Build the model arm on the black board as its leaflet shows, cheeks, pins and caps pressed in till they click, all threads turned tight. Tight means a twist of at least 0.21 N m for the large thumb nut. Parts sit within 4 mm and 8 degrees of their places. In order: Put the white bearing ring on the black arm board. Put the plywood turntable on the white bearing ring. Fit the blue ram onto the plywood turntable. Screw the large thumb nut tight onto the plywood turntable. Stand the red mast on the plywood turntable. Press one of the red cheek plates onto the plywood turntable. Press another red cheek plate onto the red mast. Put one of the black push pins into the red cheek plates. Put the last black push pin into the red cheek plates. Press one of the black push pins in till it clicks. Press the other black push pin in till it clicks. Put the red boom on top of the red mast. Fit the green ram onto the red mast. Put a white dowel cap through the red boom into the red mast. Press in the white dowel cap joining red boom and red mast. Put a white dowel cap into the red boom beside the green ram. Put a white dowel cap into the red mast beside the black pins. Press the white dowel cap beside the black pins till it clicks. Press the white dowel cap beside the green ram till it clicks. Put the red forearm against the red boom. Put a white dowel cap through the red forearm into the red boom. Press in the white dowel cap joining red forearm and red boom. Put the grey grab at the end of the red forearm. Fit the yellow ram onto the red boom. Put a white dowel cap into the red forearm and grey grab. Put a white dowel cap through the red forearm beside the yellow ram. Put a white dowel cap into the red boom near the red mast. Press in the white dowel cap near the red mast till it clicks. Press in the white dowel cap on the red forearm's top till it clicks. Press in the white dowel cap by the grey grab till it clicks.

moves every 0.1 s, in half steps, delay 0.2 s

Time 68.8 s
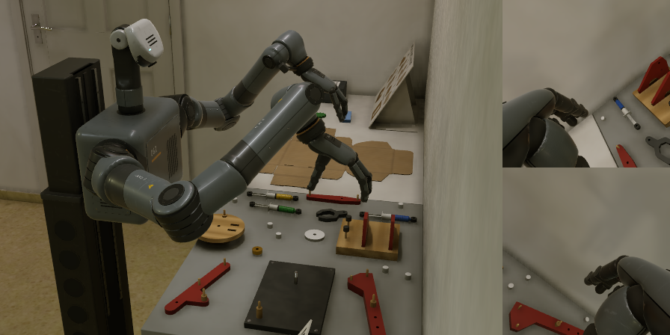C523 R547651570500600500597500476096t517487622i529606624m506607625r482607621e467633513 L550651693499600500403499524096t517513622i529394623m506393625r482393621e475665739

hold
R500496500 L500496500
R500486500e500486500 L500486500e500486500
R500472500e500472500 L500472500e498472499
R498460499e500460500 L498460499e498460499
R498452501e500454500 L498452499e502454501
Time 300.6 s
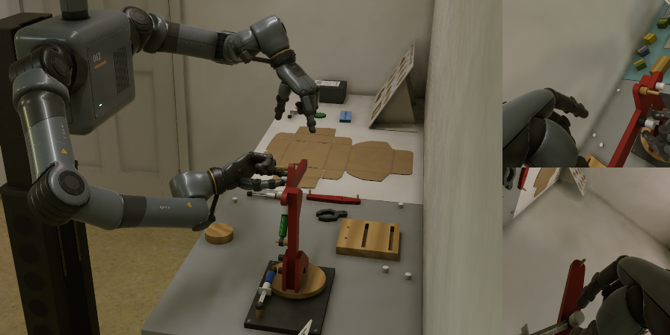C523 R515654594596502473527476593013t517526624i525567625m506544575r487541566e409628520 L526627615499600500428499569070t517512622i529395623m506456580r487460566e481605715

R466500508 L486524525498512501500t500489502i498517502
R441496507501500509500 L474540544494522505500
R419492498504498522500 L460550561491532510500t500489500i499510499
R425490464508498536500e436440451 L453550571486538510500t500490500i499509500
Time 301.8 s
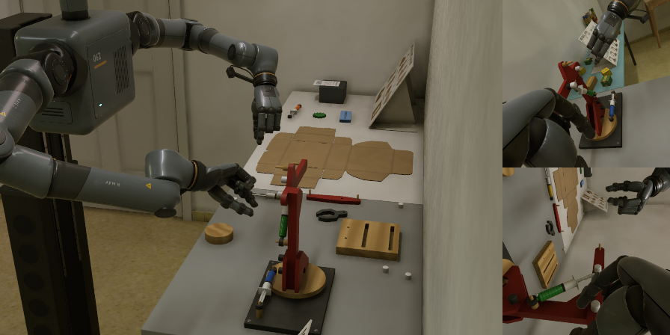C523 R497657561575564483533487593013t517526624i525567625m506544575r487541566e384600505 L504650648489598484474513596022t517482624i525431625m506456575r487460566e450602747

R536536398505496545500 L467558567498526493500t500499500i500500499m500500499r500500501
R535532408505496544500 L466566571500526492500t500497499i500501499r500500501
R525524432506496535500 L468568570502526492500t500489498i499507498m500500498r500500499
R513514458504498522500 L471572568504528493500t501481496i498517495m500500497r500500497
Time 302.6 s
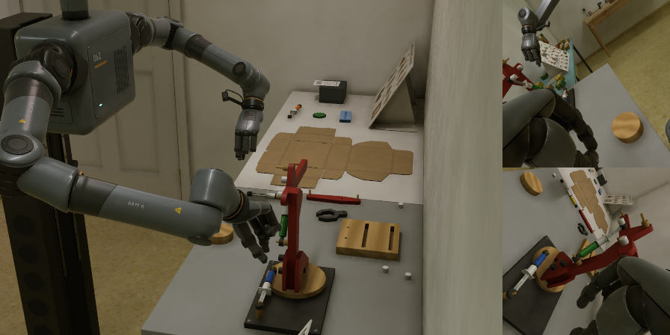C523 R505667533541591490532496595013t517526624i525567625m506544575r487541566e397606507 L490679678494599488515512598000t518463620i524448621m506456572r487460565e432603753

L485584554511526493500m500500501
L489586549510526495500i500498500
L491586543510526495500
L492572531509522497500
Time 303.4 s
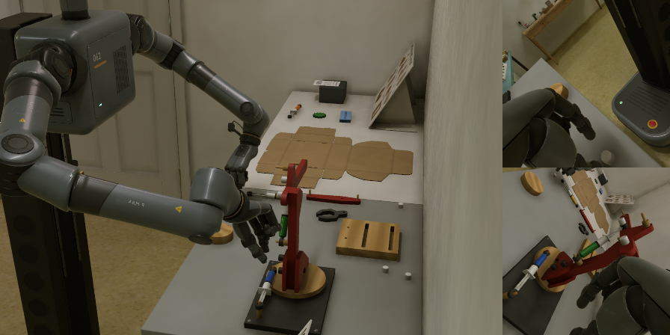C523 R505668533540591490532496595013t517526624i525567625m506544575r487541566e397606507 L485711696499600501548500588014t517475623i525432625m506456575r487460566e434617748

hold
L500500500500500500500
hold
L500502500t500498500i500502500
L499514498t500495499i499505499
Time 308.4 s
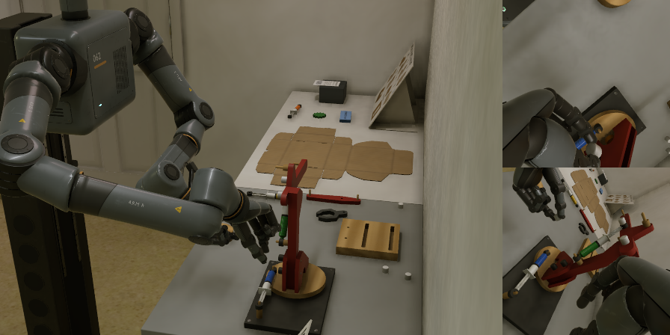C523 R505668533540591490532496595013t517526624i525567625m506544575r487541566e397606507 L493686580597509476505401485002t516467623i525440624m506456565r487458558e459643666

L546502485504502495500
L527502500
L511502504
L504502501
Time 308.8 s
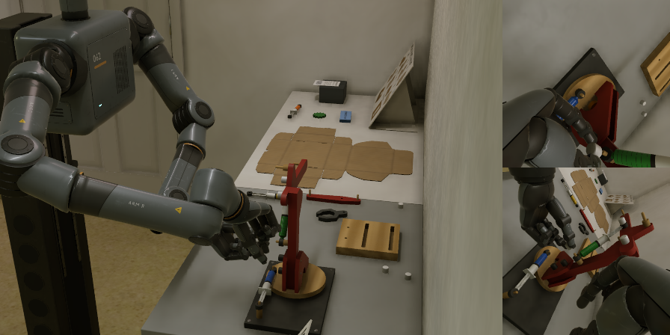C523 R505668533540591490532496595013t517526624i525567625m506544575r487541566e397606507 L505685572596497473491403477003t517467623i525440624m506456565r487458558e460639659

hold
hold
hold
hold
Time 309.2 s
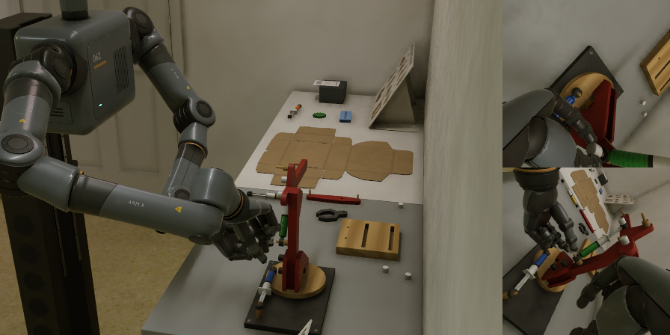C523 R505668533540591490532496595013t517526624i525567625m506544575r487541566e397606507 L505686572596498473491403477003t518467623i525440624m506456565r487458558e461639659

L504500499500502500500
L509502499
L509500499500502500500
L506500500
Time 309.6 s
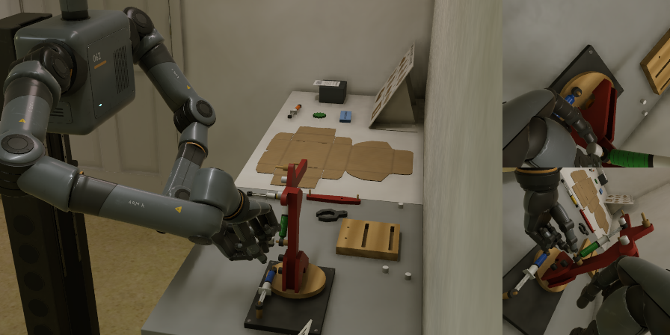C523 R505668533540591490532496595013t517526624i525567625m506544575r487541566e397606507 L507686572596498472491403477003t518467623i525440624m506456565r487458558e461639659

L504500499
L504500499t500494498
L504500499
L504500499
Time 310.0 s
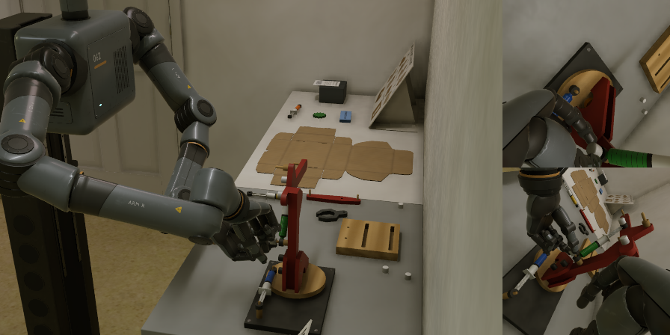C523 R505668533540591490532496595013t517526624i525567625m506544575r487541566e397606507 L508686572596498472491403477003t517467623i525440624m506456565r487458558e461639659

L504500499
L504500499
hold
hold
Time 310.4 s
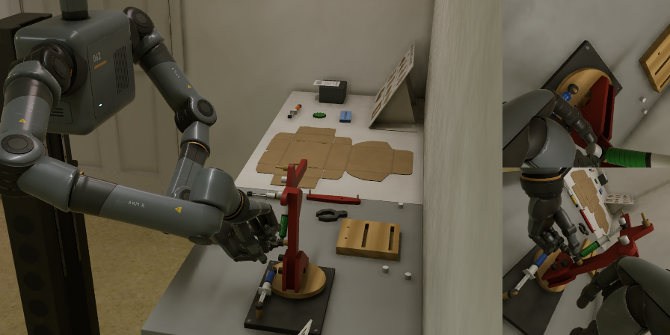C523 R505668533540591490532496595013t517526624i525567625m506544575r487541566e397606507 L509686572596498472491403477002t516467623i525440624m506456565r487458558e461638659

L500498500
hold
hold
L500500500t502496499i500505499
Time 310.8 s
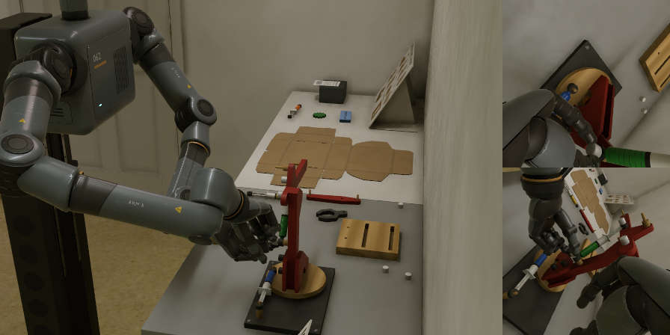C523 R505668533540591490532496595013t517526624i525567625m506544575r487541566e397606507 L509686571596498472491403477002t516467623i525440624m506456565r487458558e462638659

Lt501498500i500502500
Lt500501500i500499500
hold
Lt500502500i500498500
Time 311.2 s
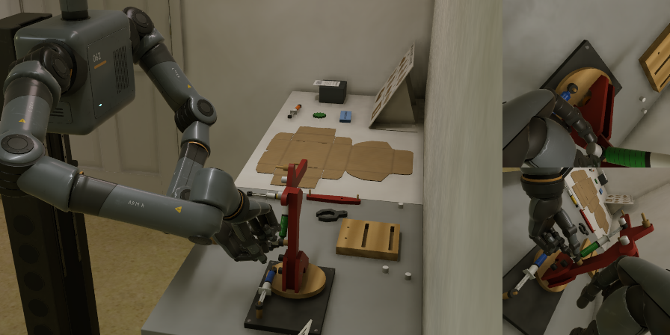C523 R505668533540591490532496595013t517526624i525567625m506544575r487541566e397606507 L509686571596498472491403477004t517468623i525439625m506456565r487458558e462638659

Lt500502500i500498500
Lt500506500i501495500m500500501r500500501
Lt500506500m500501505r500501504
Li500496500m500500506r500501505
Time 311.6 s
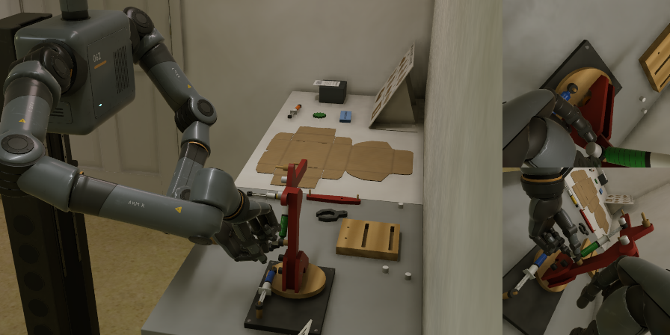C523 R505668533540591490532496595013t517526624i525567625m506544575r487541566e397606507 L509686571596498472491403477007t516470623i525437625m506456565r487458558e462638659

Lm500500506r500501505
Lm500500505r500501505
Li500499500m500500504
hold
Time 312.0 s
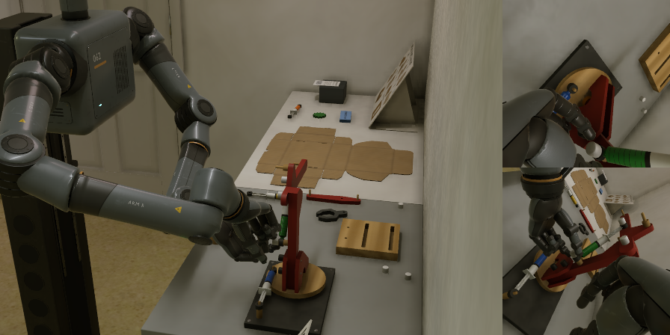C523 R505668533540591490532496595013t517526624i525567625m506544575r487541566e397606507 L509686571596498472491403477014t516475623i525433625m506456571r487459564e462638659

hold
R488504513511512499500t500496500i500504500 L479500506
R469510526521524498500t500490500i501509500 L456500514499500502500
R441516536528536498500t500485500i501514500 L436496524490500512500
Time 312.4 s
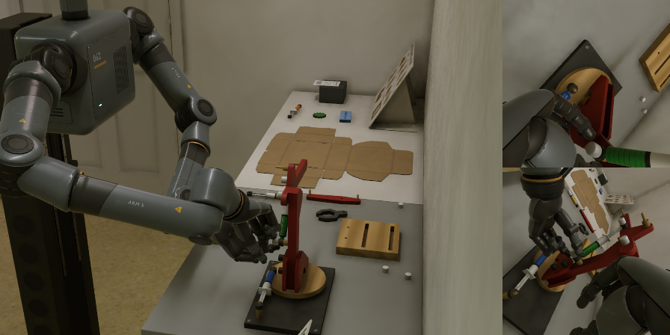C523 R505668534540591491533495594013t517526624i525567625m506544575r487541566e397606507 L509686572596498472491403477014t516475623i525432625m506456574r487460566e462638659

R423514539531544495500t500483500i501517500 L431486533479498521500
R422512535533548495500t500483500i501516500 L451466544469496532500
R433508527533550495500 L478448550462492543500
R453504517532550497500 L504438556459488546500
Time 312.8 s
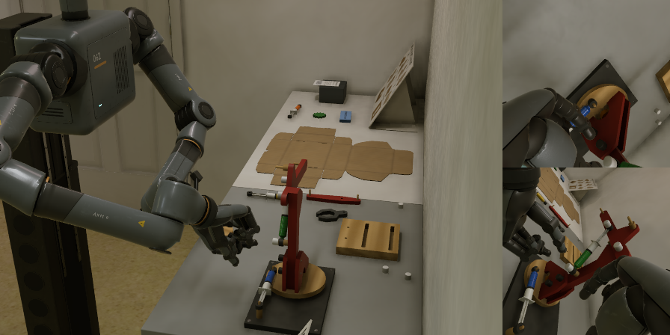C523 R489671542541591500562473574041t517507624i527586626m506544575r487541566e376605507 L494683579596510472508401492014t516475623i525432625m506456574r487460566e461643672

R469502507534550500500 L517430560457486545500
R487500500535550502500 L526424565459482544500
R502498499536548505500 L532422566461480545500
R520498502537544507500 L539424564461476545500
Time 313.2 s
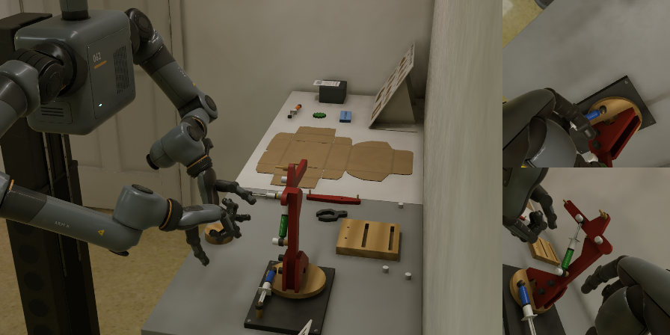C523 R482671545542591506582459541050t516501624i528591626m506544575r487541566e364607511 L495671590591532475537409521014t516475623i525432625m506456574r487460566e461644687

R538498505541542510500 L545428564461472545500
R554502508543538515500 L550432561464470543500e481506528
R564506516545532518500 L551434560468468542500
R576512525547526523500 L553436558468464542500
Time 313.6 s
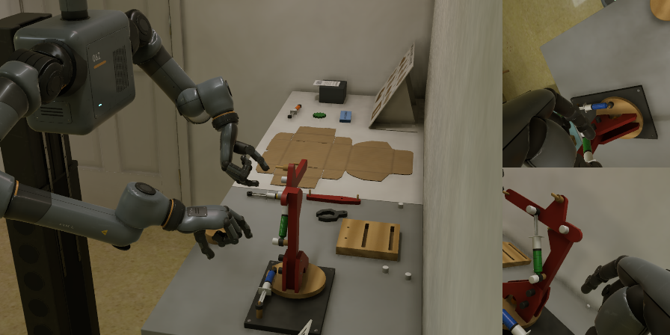C523 R487671546540590520592460499050t516501624i528591626m506544575r487541566e365609511 L504655605581554478557437553014t516475623i525432625m506456574r487460566e457644701

R581518535549520525500 L556440557471462541500
R580524548548514527500 L558444556472460542500
R573528556548512527500 L559444552473458540500
R556526549539510523500 L560446550476456539500e519494472
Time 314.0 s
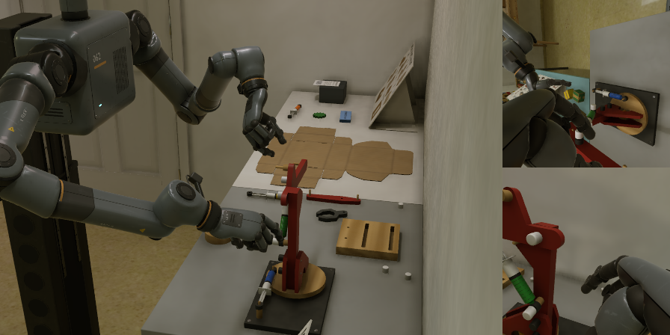C523 R506675555527582550594487469050t516501624i528591626m506544575r487541566e391609508 L517640619563576484551476583014t516475623i525432625m506456574r487460566e457645701

R535520536528508517500 L554448548479456535500
R515512519515506511500 L540458540485462529500
R504504507505502504500 L529468530492470520500
L516480517496482511500
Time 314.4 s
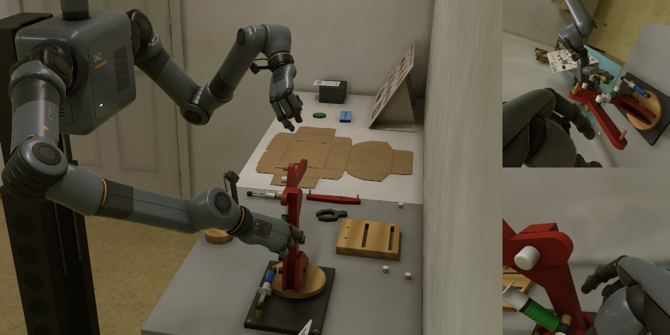C523 R514680564520572566592509463050t516501624i528591626m506544575r487541566e405610510 L528630630544589488525501597014t516475623i525432625m506456574r487460566e461643696

R500500500500500500500 L506492506498492506500
hold
hold
L500498500
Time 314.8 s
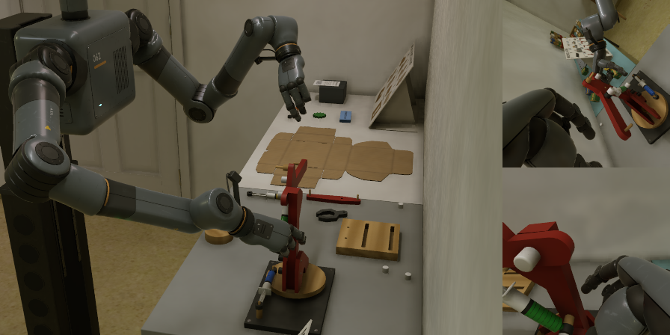C523 R514680564520572567592509463050t516501624i528591626m506544575r487541566e405610510 L530628632539591489516505599014t516475623i525432625m506456574r487460566e463641696

hold
hold
hold
R504514514t500504500i500498499e511508505
R509528526500498500500e517524514
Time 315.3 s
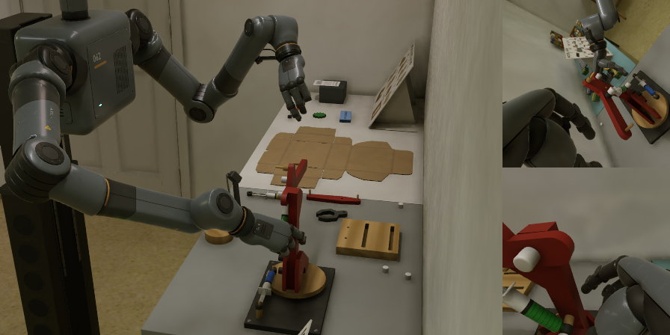C523 R514680564520572567592509463050t516501624i528591626m506544575r487541566e405610510 L530627632540591489516504599014t516475623i525432625m506456574r487460566e463641696

R509526524t501504500i500497500
R505516516t500504500i499494500
R501506509t500504500
R499502502t500504500i500495500
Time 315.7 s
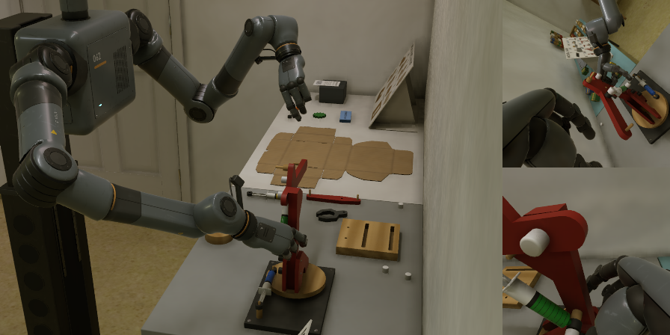C523 R516685568519572567593509464045t517505624i527588625m506544575r487541566e408615512 L530627632540591489516504599014t516475623i525432625m506456574r487460566e463641696

Rt500503500i500495500
Rt500503500i500495500
Ri500495500
Rt500499500i500499500
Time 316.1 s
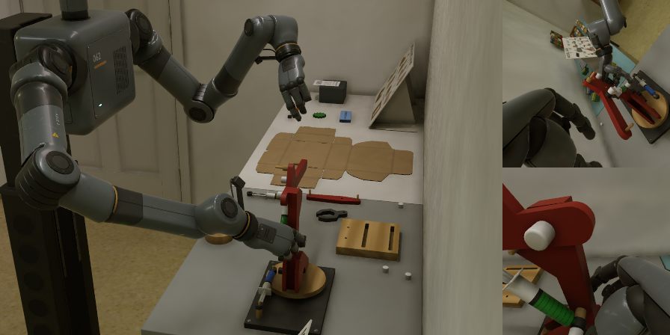C523 R516685569519572567593509463038t517508624i527582625m506544575r487541566e408615513 L530627632540591489516504599014t516475623i525432625m506456574r487460566e463641696

Rt500506500i499493499m500500499r500500499
Rt501517499i499483498m500500497r500500497
Rt502528496i498473494
Rt502528495i498472493m500500497r500500497
Rt503529494i498470492m500500497r500500497
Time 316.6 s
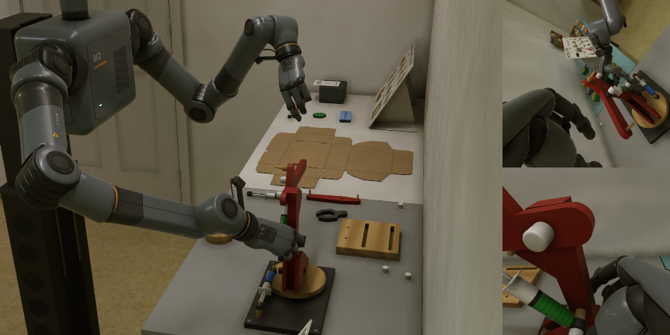C523 R516685569520572567593509463034t516511624i526579625m506544572r487541564e408615513 L530627632540591489516504599014t516475623i525432625m506456574r487460566e463641696

Rm500500497r500500497
Rm500500497r500500497
Rt503528495m500500497r500500497
Rt503526496i498473493
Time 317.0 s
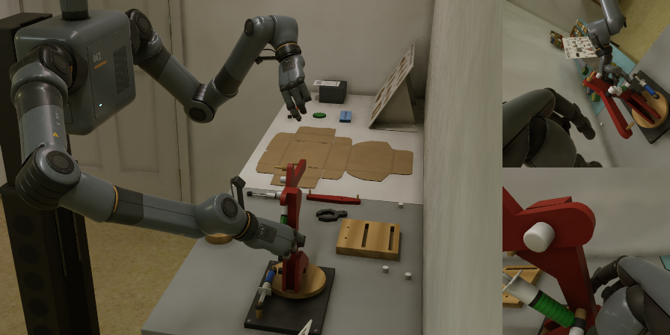C523 R516685569519572567593509463033t516512623i526579625m506544569r487541561e408615513 L530627632540591489516504599014t516475623i525432625m506456574r487460566e463641696

Rt501512499i499487498m500500499r500501500
Rt500500499i500501500m500500502r500500502
Rt500499500
Rt500498500i500501500
Rt500498500i500501500
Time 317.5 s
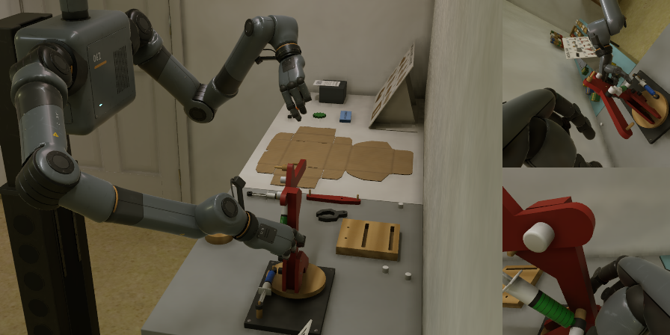C523 R516685569519572567593509463035t516511623i527580625m506544568r487541560e408615513 L530627632540591489516504599014t516475623i525432625m506456574r487460566e463641696

Rt500497500i500503500
Rt500492500i501509500m500500503r500500503
Rm500500504r500500504
Rt501495500m500500504r500500504
Rt501499500i500501500m500500503r500500503
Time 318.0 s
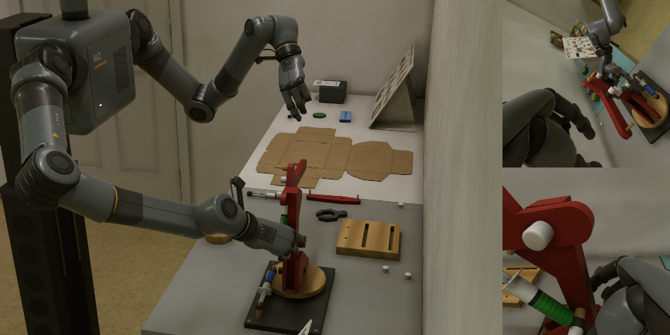C523 R516685569519572567593509463044t516505623i527587625m506544570r487541562e408615513 L530627632540591489516504599014t516475623i525432625m506456574r487460566e463641696

Rm500500502
hold
Rm500500501r500500501
hold
Lt500502500i500499500
R497488489 L497500491497490503500t501508500i501493500
R491472474 L493502475493476508500t500513500i501488500
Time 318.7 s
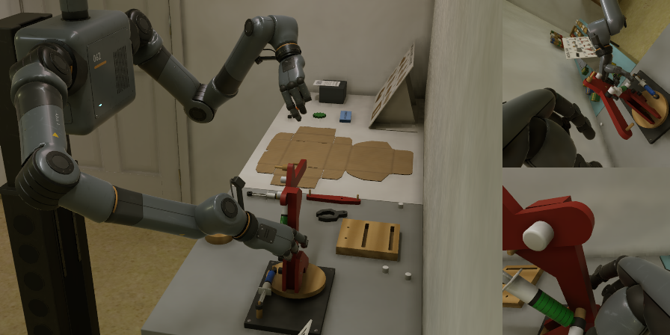C523 R516685569520572567593509463048t517502623i527590625m506544575r487541567e408615513 L530627632540591489516504599014t516475623i525432625m506456574r487460566e463641696

R475458459492494500500 L488498459490462512500i501489500
R460452448478486495500 L485494445489450515500t500507500e490514457
R434472463466474494500 L485490439488444517500e491510447
R409504491458464493500 L487492441488444517500e498504458
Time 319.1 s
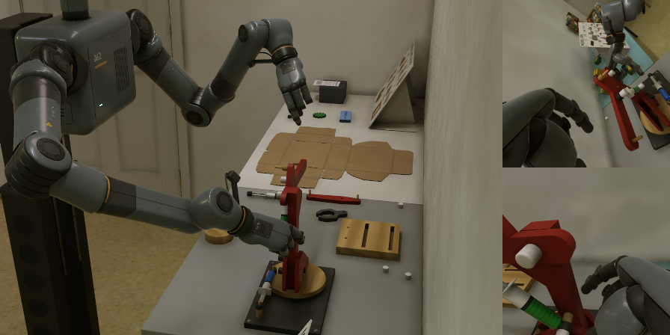C523 R512678562518575564594506466048t517502623i527590625m506544575r487541567e406608509 L528627626535593493494510599032t516487623i527420625m506456574r487460566e462643692

R401524522456458495500 L491498447489444515500e507496477
R407530551454454499500 L496504451489442515500e508494480
R424530571452456500500 L498510451486442517500e510490482
R440530580450460499500 L496520453486442517500e514488490
